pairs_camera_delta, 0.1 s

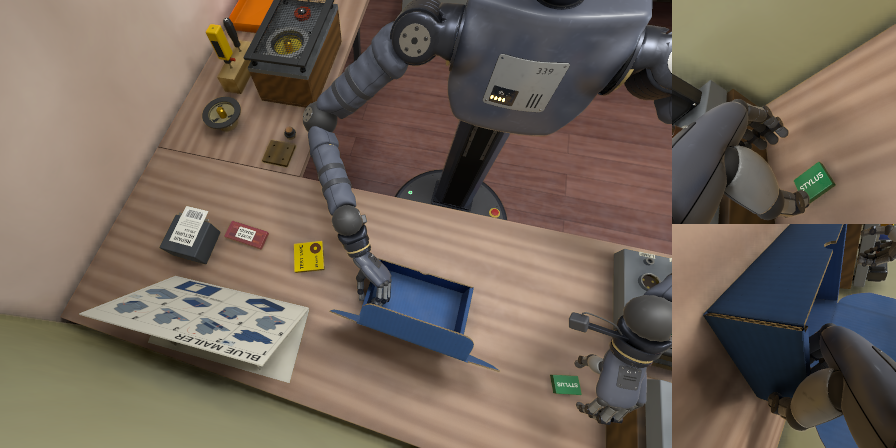R 84 193 874, -23 89 40, 93 32 -19, 16, tips 14 31 124, 20 63 125, 4 63 124, -13 63 122, -27 62 109. L 505 330 689, 8 43 90, 17 -90 41, 64, tips 15 -7 124, 21 -87 125, 4 -86 125, -12 -87 122, -28 -89 109. Base. Camera 929, -11 -39 -91

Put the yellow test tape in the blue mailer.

R: position x=+0 y=-21 z=-25 rotation rx=+4.6 ry=+1.0 rz=+0.1 grip=+9 thumb thumb_x=+1 thumb_y=-6 thumb_z=+1 index index_x=+1 index_y=+5 index_z=+1 middle middle_x=+0 middle_y=+5 middle_z=+1 ring ring_x=+0 ring_y=+6 ring_z=+0 little little_x=+0 little_y=+8 little_z=+0 | L: position x=+14 y=+16 z=+25 rotation rx=+2.5 ry=+1.0 rz=-1.3 grip=+3 thumb thumb_x=+0 thumb_y=+2 thumb_z=+0 index index_x=+0 index_y=-1 index_z=+0 middle middle_x=+0 middle_y=+0 middle_z=+0 ring ring_x=+0 ring_y=+0 ring_z=+0 little little_x=+0 little_y=-1 little_z=+0 | base forward=+0 left=+0 turn_left=+0.0
